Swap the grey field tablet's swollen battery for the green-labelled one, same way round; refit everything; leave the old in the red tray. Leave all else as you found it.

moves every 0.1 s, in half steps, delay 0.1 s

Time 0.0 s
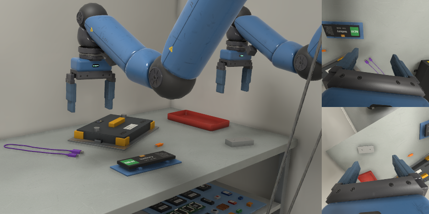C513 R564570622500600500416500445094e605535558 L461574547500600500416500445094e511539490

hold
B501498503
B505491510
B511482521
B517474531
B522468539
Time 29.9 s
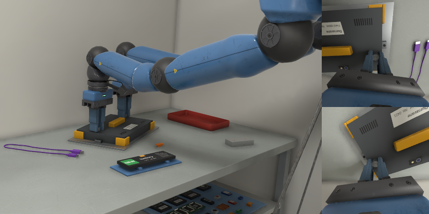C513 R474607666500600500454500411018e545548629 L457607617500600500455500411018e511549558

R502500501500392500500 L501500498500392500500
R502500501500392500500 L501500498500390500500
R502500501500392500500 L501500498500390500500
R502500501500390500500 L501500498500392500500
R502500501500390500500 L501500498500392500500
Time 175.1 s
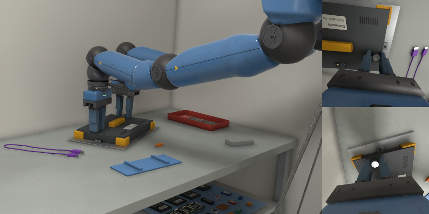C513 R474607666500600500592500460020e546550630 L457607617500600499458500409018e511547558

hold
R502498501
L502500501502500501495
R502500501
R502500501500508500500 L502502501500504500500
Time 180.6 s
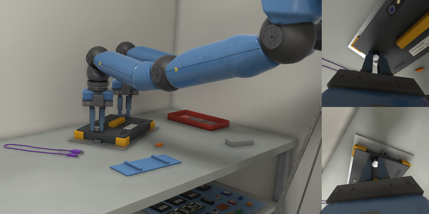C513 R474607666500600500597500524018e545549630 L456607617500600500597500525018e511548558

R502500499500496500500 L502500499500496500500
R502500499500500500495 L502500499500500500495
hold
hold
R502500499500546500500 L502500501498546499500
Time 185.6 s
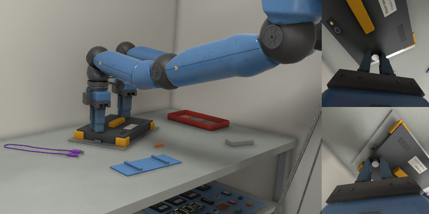C513 R474607666500600500569500427028e545550630 L457607617500600500569500427027e511548558

R500500500500392500500 L502500501500390500500
R500498500499392502486 L502498501500392500487
R502498501499390502500 L500498500500392500500
R502500501500398500500 L500500500500400500500
R500498500500436500500 L500498500500436500500
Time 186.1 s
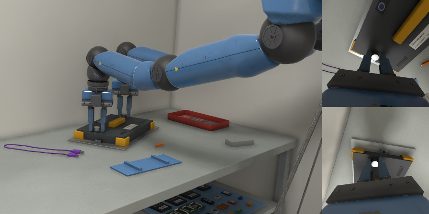C513 R474607666499600500599501510018e546551630 L457607617500600500599500510027e511548558

hold
L502498499500496500500
R502500501500500500495
L502498499500500500495
hold
hold
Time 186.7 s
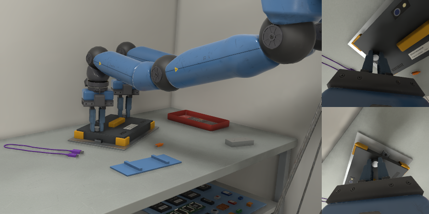C513 R474607666500600500596500529018e546550630 L456607617500600500596500529018e511548558

R502500501500546500500 L502498499500546500500
R502500501500592500500 L502498499500592500500
R502500501501608498500 L502498499500610500500
R502498501501608498500 L502498499500610500500
R502498501500610500500 L502498499500612500500
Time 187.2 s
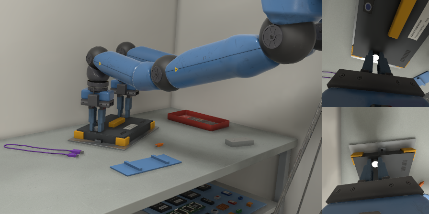C513 R474607666500600500594500466018e545550630 L457607617500600500594500467018e511548558

R502498501500610500500 L502498499500612500500
R502498501500608500500 L502498499500610500500
R502498499500608500500 L502498499500610500500
R502498499500610500500 L502498499500612500500
R502498499501608498500 L502498501500610500500
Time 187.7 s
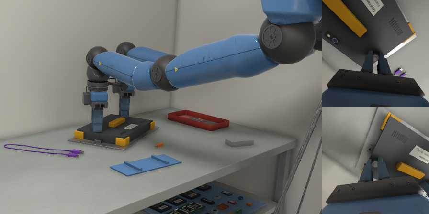C513 R474607666500600500508500400018e546550630 L457607617500600500509500400018e511548558

R502498499501608498500 L502498501500608500500
R502498499500608500500 L502498501500608500500
R502498499500608500500 L502498501500608500500
R502498499500610500500 L502498501500610500500
R502498499500610500500 L502498501500610500500
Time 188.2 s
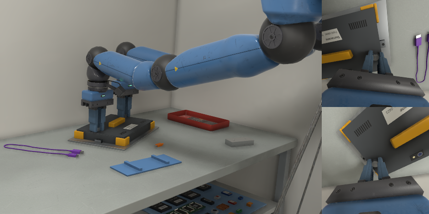C513 R474607666500600500419500441018e546550630 L457607616500600500419500441018e511548558

R502498499500610500500 L502498501500610500500
R502498499500610500500 L502498501500608500500
R502498499500608500500 L502498501500608500500
R502498499500608500500 L502498501500610500500
R502498499500608500500 L502498501500610500500
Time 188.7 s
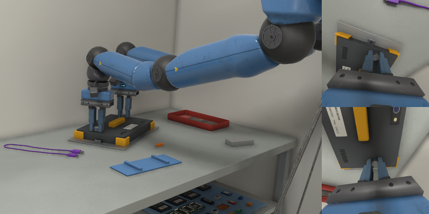C513 R474607666500600500404500529018e546550630 L456607616500600500404500529018e511548558

R502498499500610500500 L502498501500608500500
R502498499500610500510 L502498501500608500510
R502498499500608500509 L502498501500610500509
R502498499500600500500 L502498501501602498500
R502498499500564500500 L502498501501564498500
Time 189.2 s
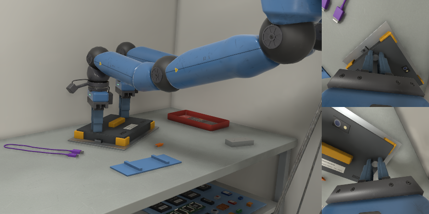C513 R474607666500600500484500599026e546550630 L456607617500600500484500599024e511548558

R500498500500516500500 L502498499500514500500
R500498500500458500500 L501498498500458500500
R500498500500412500500 L500500500500414500500
R501500498500394500500 L500500500500394500500
R500500500500392500500 L500498500500390500500
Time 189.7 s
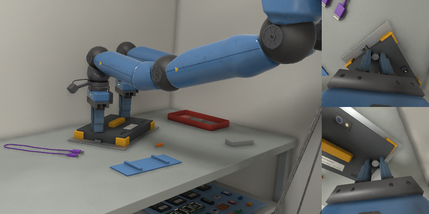C513 R474607666500600500443500582027e546550630 L457607617500600500443500582027e511548558

R500500500500392500500 L501498498500390500500
R500498500500390500500 L501498498500392500500
R501498498500390500500 L500500500500392500500
R501500498500390500500 L500500500500390500500
R500500500500392500500 L502500501500390500500
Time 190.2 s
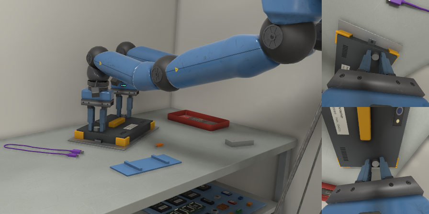C513 R474607666500600500400500494027e545550630 L457607617500600500400500494027e511548558

R500498500500392500500 L502500499500392500500
R502498501500392500500 L501498498500392500500
R502500501500390500500 L500498500500390500500
R500500500500390500500 L500500500500390500500
R500498500500392500500 L500500500500392500500
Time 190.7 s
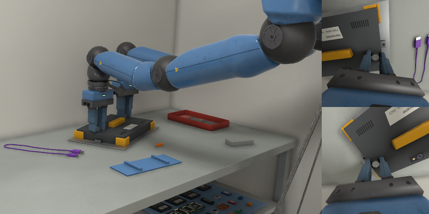C513 R474607666500600500454500411027e546550630 L457607617500600500454500411027e511548558

R501498498500392500500 L500498500500392500500
R501498498500390500500 L500498500500392500500
R500500500500390500500 L502498499500390500500
R500498500500392500500 L500498500500390500500
R500498500500392500500 L500500500500392500500
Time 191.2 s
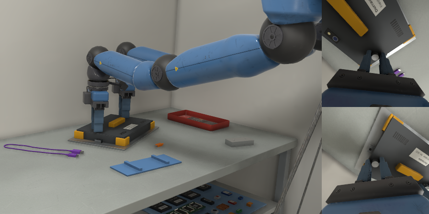C513 R474607666500600500543500410027e546550630 L457607616500600499544499410027e511548558

R500500500500392500500 L500500500500392500500
R502500501500390500500 L501500498500390500500
R502500501500390500487 L500498500502392501487
R501500498500392500500 L502498501500392500500
R501498498500400500500 L502500501500398500500
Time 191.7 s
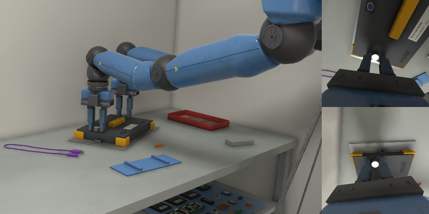C513 R474607666500600500600500501027e545550630 L457607617501600500600499501020e511548558

R500498500500438500500 L500498500500436500500
R502498501500478500500
hold
L502498501500500500495
R502498501500500500495
hold
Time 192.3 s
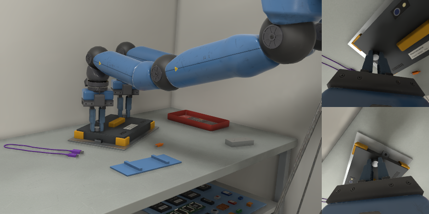C513 R474607666500600500596500529018e545550630 L456607617500600500596500529018e511548558

hold
hold
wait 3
R502498501502546501500 L502498501500546500500
R502498501502592501500 L502498501500592500500
R502498501500608500500 L502498501500608500500
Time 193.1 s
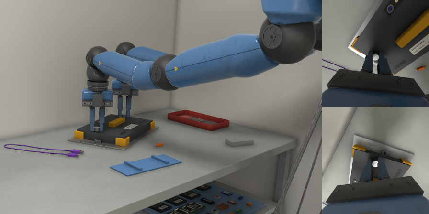C513 R474607666500600500600500495018e545550630 L456607617500600500600500496018e511548558

R502498501500608500500 L502498501500608500500
R502498501500608500500 L502498501500608500500
R502498501500610500500 L502498501500610500500
R502498501500610500500 L502498501500610500500
R502498501500610500500 L504498501500610500500
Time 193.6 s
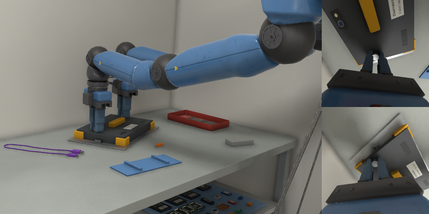C513 R474607666500600500547500412018e545550630 L456607617500600500548500412018e511547558

R502498501500608500500 L504498501500608500500
R502498499500608500500 L504498501500608500500
R502498499500608500500 L504498501500608500500
R502498499500610500500 L504498501500610500500
R502498499500610500500 L502498501500610500500
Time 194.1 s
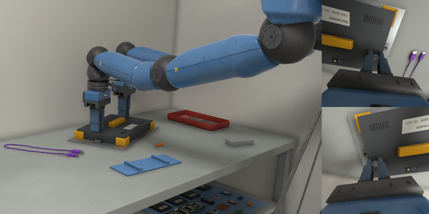C513 R474607666500600500449500414018e546550630 L456607617500600500450499414018e512548558

R502498499500608500500 L502498501500608500500
R502498499500608500500 L502498501500608500500
R502498499500608500500 L504498501500610500500
R502498499500610500500 L504496501500610500500
R502498499500610500500 L504496501500610500500
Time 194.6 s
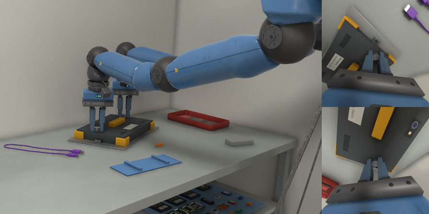C513 R474607666500600500401500488018e546550630 L456607617499600500401499488018e512549558

R502498499500610500500 L504496501500610500500
R502498499500608500500 L504496501500608500500
R501498498500608500500 L504496501500608500500
R501498498500610500510 L504496501500610500510
R501498498500610500509 L504496501500610500509
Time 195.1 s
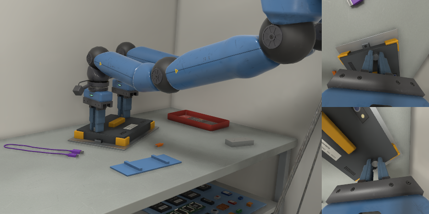C513 R474607666500600500439500579018e546550630 L456607617499600500439499579018e512549558

R501498498500600500500 L504496501500602500500
R501498498500562500500 L504496501500562500500
R502498501500514500500 L502496501500514500500
R502498501499458502500 L500500500500458500500
R500500500500414500500 L500500500500414500500
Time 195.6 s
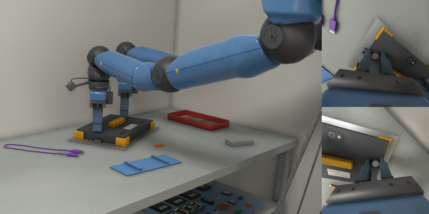C513 R474607666500600500487500599027e545549630 L457607617500600501487499599027e512549558

R500500500500394500500 L501500498500394500500
R500498500500392500500 L501500498500390500500
R502500501500392500500 L501500498500392500500
R500498500500392500500 L500498500500392500500
R500498500500392500500 L500500500501392498500
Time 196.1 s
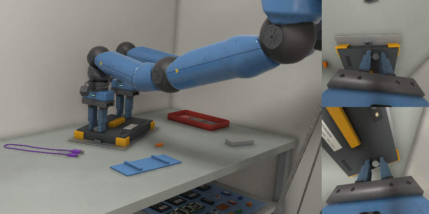C513 R474607666500600500406500535027e545550630 L457607617499600500406499534027e512549558

R501500498500390500500 L500500500500390500500
R502500499500390500500 L501500498500390500500
R502500501500390500500 L502498501500392500500
R500498500500390500500 L500498500500392500500
R500498500500392500500 L500498500500390500500
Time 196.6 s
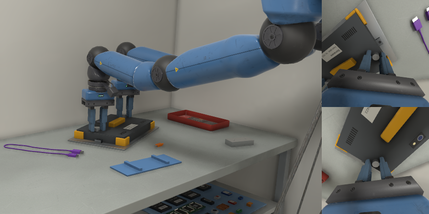C513 R474607666500600500422500437027e546550630 L457607617500600500422500437027e512548558

R500498500500392500500 L501498498500390500500
R500500500500390500500 L501498498500390500500
R500498500500390500500 L500500500500392500500
R502498499500392500500 L500500500500392500500
R502498501500392500500 L502498501500392500500
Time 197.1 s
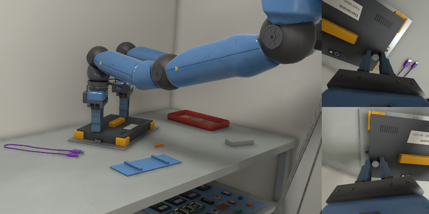C513 R474607666500600500514500401027e546550630 L457607617500600499514499401027e511547559

R500500500500390500500 L502498501500390500500
R500498500500392500500 L500500500500390500500
R501500498500392500500 L500500500502392501500
R500500500500390500500 L500498500502392501500
R500500500500392500487 L501500498500392500487
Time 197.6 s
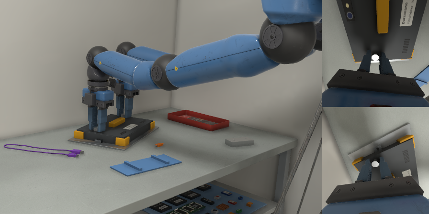C513 R474607666500600500587500451027e546550630 L457607617500600500587500451027e511548558

R500498500500392500500 L500498500500390500500
R501500498500398500500 L502500501500398500500
R501498498500436500500 L502500501500436500500
hold
hold
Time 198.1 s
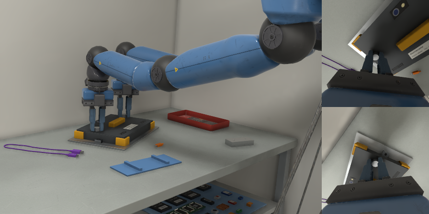C513 R474607666500600500596500528018e545550630 L456607617500600501596500529018e511548558

R502498501499500502500
R502498501499500502495 L502500499498500499495
R502498501500500500500
L502500499500502500500
hold
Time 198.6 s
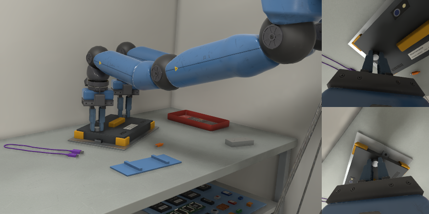C513 R474607666500600500596500529018e546550630 L456607617500600500596500529018e511548558

hold
R502498501500546500500 L504500499500546500500
R502498501501592498500 L504500499500592500500
R502498501501606498500 L502500499500608500500
R502498501502608501500 L502500499498610499500
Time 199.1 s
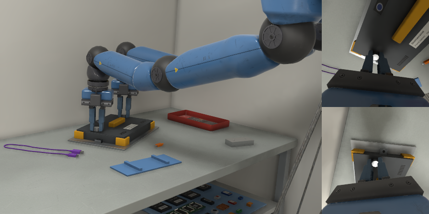C513 R474607666500600500599500485018e546550630 L457607617500600500599500487018e511548558

R502498501502610501500 L502500499498612499500
R502498501500610500500 L502500499500610500500
R502498501500608500500 L502500499500608500500
R502498501500610500500 L502500501500610500500
R502498501500608500500 L502500501500610500500
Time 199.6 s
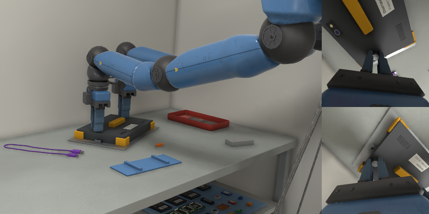C513 R474607666500600500529500404018e546550630 L457607617500600500529500404018e512548558

R502498499500608500500 L502500501500610500500
R502498499500610500500 L502500501500608500500
R502498499498610499500 L502500501500608500500
R502498499498608499500 L502498501500610500500
R502498499500608500500 L502498501500610500500
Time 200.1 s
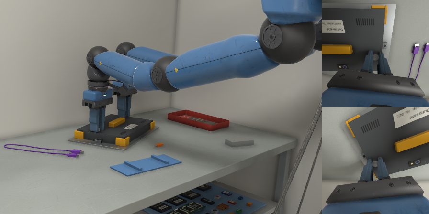C513 R474607666500600500441500419018e545550630 L457607616500600500441500419018e512549558

R502498499500610500500 L501498502500608500500
R502498499500610500500 L501498502500608500500
R502498499498610499500 L501498502500610500500
R502498499498608499500 L501498502500610500500
R502498499500608500500 L503498503500610500500
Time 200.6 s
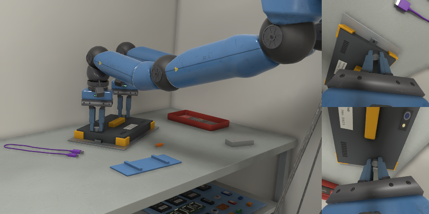C513 R474607666500600500400500509018e545550630 L456607616500600500400500509018e511548558

R502498499500608500500 L503498503500610500500
R501498498500610500500 L503498503502610501500
R501498498500610500510 L503498503502608501510
R501498498500610500509 L503498503500608500509
R501498498500600500500 L504498501500602500500
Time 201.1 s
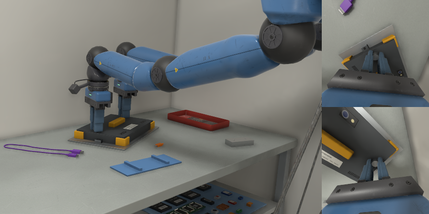C513 R474607666500600500457500590018e546550630 L456607616500600500456500590018e511549558

R502498501500562500500 L504498501501564498500
R502498501500514500500 L504498501501516498500
R502498501500458500500 L502498501500458500500
R500500500500414500500 L500498500500412500500
R500500500500394500500 L500498500500394500500
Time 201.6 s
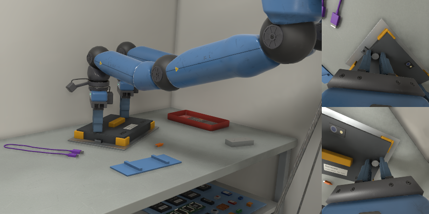C513 R474607666500600500471500596027e546550630 L457607617500600500471500596027e511548558

R500500500500390500500 L500498500500390500500
R501500498500392500500 L500500500500392500500
R502498499500392500500 L500500500499392502500
R502498501500392500500 L501498498499390502500
R500498500500390500500 L502498499500390500500
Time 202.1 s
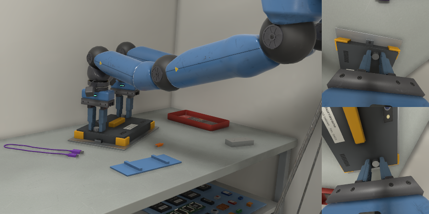C513 R474607666500600500403500524027e545550630 L457607617500600500403500524027e511548558

R500498500500390500500 L500500500500392500500
R500500500500392500500 L500500500500392500500
R500500500500392500500 L500498500500392500500
R500498500500392500500 L500498500500392500500
R501498498500392500500 L500498500500390500500
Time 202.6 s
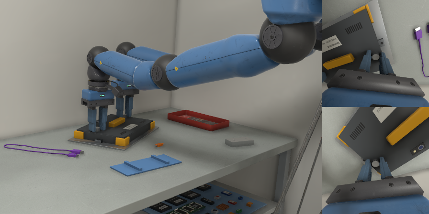C513 R474607666500600500437500423027e545550630 L457607617500600499437499422027e511547559

R502500499500392500500 L502500499500390500500
R502500501500390500500 L501500498502392501500
R500498500500390500500 L500500500502392501500
R500498500500390500500 L500498500500390500500
R500500500500392500500 L502500501500390500500
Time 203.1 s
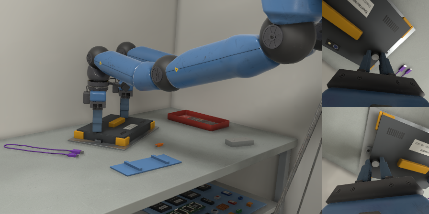C513 R474607666500600500534500406027e546550630 L457607617500600500534500406027e511548558

R500500500500392500500 L502500501500392500500
R500498500500390500500 L500498500500392500500
R501498498500390500500 L500498500500392500500
R501500498500392500483 L500500500500390500483
R500500500500392500500 L500500500500390500500
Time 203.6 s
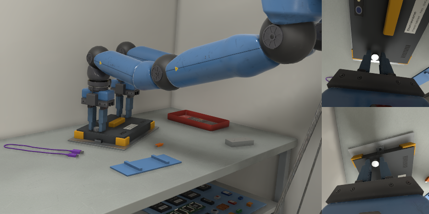C513 R474607666500600500598500480027e545550630 L457607617500600500598500481027e511548558

R500498500500398500500 L500498500500398500500
R502498501500436500500 L501498498500438500500
L502498499500478500500
hold
hold
